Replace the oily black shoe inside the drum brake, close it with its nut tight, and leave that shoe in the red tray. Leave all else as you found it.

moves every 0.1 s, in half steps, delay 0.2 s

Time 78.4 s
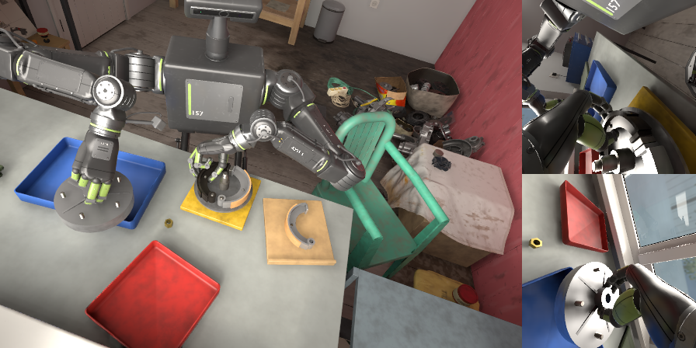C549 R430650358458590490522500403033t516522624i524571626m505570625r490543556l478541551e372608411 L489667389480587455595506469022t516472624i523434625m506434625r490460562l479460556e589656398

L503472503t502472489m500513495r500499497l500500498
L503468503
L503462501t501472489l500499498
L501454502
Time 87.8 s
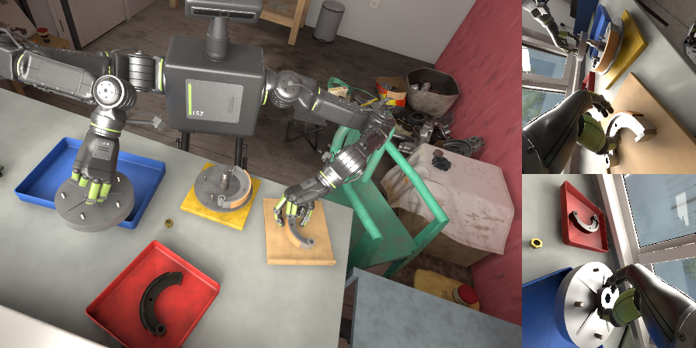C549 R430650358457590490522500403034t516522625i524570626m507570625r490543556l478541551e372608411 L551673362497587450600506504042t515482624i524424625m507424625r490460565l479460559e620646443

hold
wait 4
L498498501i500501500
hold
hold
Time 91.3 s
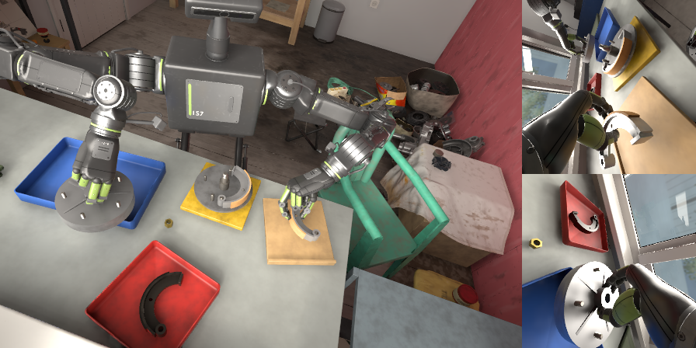C549 R430650358457590490522500403033t516522625i524570625m507570625r490543556l478541551e372608411 L551663362497587450600506504023t516472624i524435625m506434625r490459557l478459552e619645440

hold
L487490506500502500500
L473480513500504500500
L454466521497506499500
Rt500528491 L440456530499510498500
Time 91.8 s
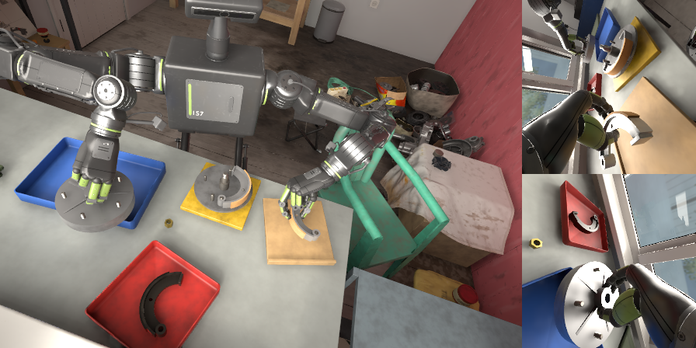C549 R430650358457590490522500403033t516522625i524570625m507570625r490543556l478541551e372608411 L550662363497587450600506504023t516473624i524435625m506435625r490457556l478458551e619645439

L429450533500512500500
L423450535500512500500
L419456537500510500500
L416466540499512498500
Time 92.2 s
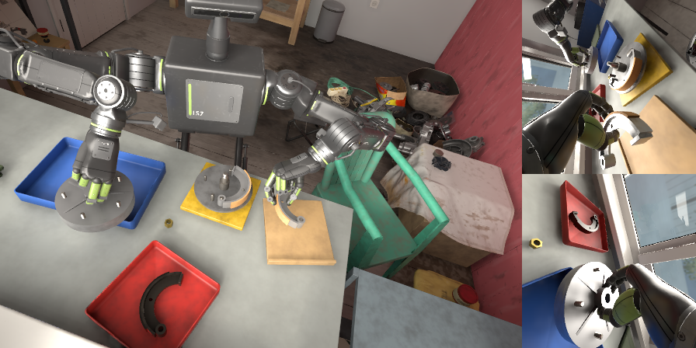C549 R430650358457590490522500403033t516522624i524570625m507571625r490543556l478541551e372608411 L538654368494587450600506497023t516473624i524435625m506435625r490457556l478458551e616646430

L414480540500514500500
L412490541500514500500e455488433
L412496541500512500500e449482434
L410496541500512500500
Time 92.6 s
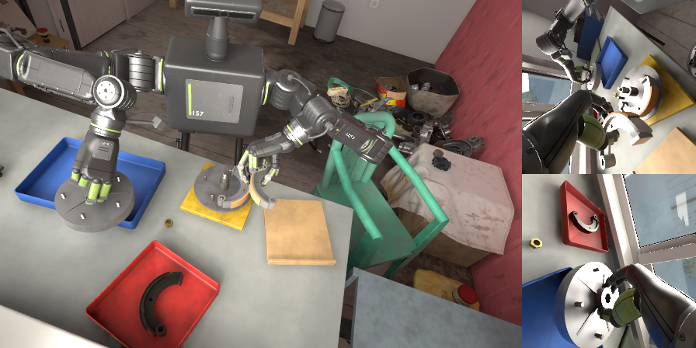C549 R430650358457590490522500403033t516522624i524570625m507571625r490543556l478541551e372608411 L520647375490587451599505488023t516473624i524435625m506435625r490457556l478458551e608644415

L413498543500514500500
L416500540500514500500
L431510533498510501500
L450522527498508501500
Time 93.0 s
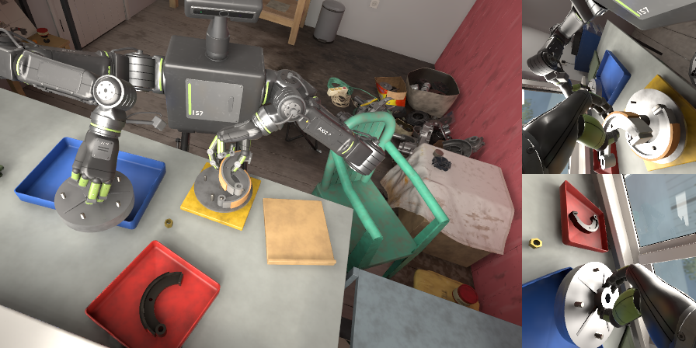C549 R430650358457590490522500402033t516522624i524570625m507571625r490543556l478541551e372608411 L501647384486587453598504479023t516473624i524435625m506435625r490457556l478458551e595641400

L474534517
L492540509
L501534504
L503522501
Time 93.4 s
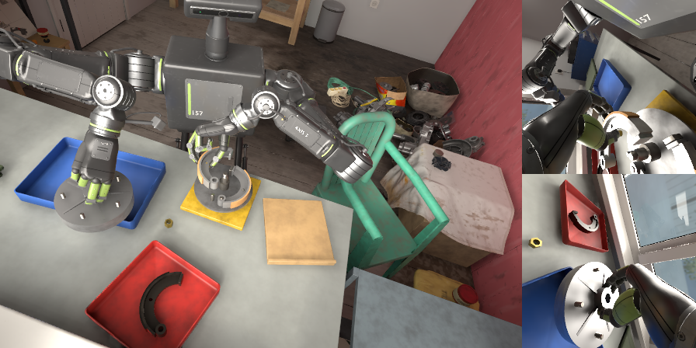C549 R430650358458590490522500403033t516522624i524570625m507571625r490543556l478541551e372608411 L489652389484587453596504473023t516473624i524435625m506435625r490457556l478458551e586642393

L501508502
L501502504
hold
hold
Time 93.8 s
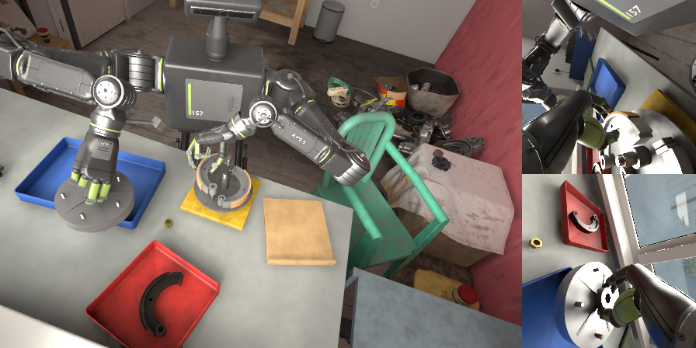C549 R430650358458590490522500403033t516522624i524570625m507571625r490543556l478541551e372608411 L489658389483587453596504473023t516473624i524435625m506435625r490457556l478458551e587646394

hold
hold
L503496501
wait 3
L503500503
L503502503
L501504504
